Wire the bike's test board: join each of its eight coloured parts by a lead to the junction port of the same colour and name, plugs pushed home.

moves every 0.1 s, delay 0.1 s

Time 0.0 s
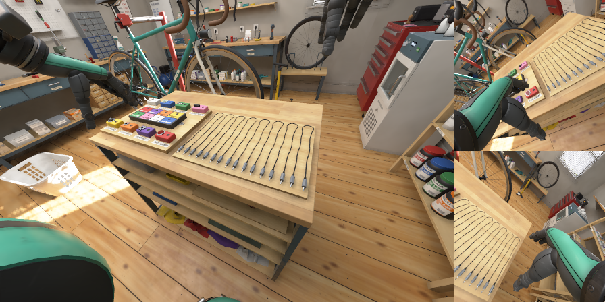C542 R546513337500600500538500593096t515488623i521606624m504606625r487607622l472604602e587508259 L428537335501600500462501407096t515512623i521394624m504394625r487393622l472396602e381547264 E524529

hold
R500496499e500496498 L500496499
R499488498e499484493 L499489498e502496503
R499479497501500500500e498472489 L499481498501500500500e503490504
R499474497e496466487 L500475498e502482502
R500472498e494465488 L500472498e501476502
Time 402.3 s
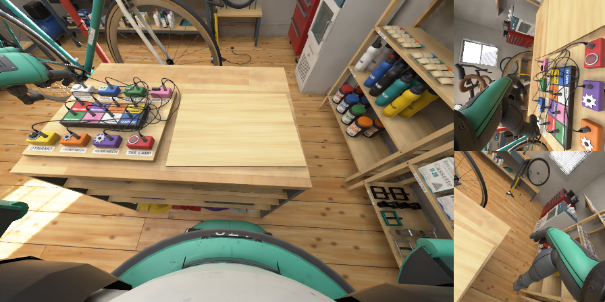C560 R583511360500600500503500600096t515488623i521606624m504606625r487607622l472604602e612516277 L389564332463582544431508428031t516485608i516421609m506457575r490460566l479461559e381509213 E503553

hold
hold
hold
hold
hold
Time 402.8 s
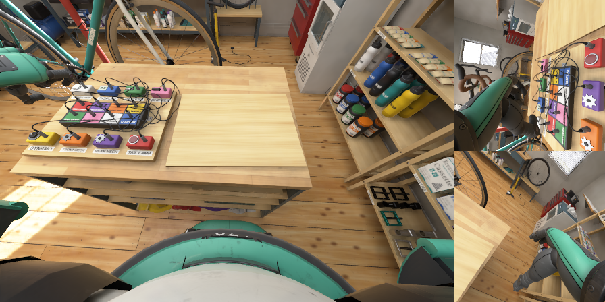C560 R583511360500600501503499600096t515488623i521606624m504606625r487607622l472604602e612516277 L389564332463582544431508428031t516485608i516421609m506457575r490460566l479461559e381509213 E503553

hold
hold
hold
hold
hold
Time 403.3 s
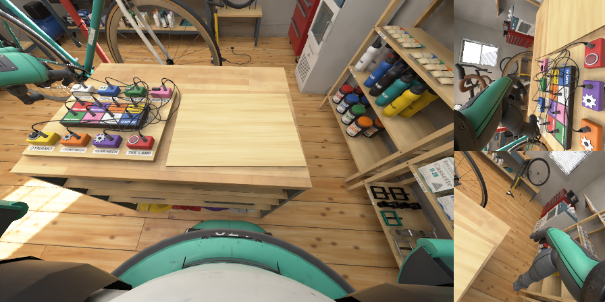C560 R583511360500600501503499600096t515488623i521606624m504606625r487607622l472604602e612516277 L389564332463582544431508428031t516485608i516421609m506457575r490460566l479461559e381509213 E503553

done
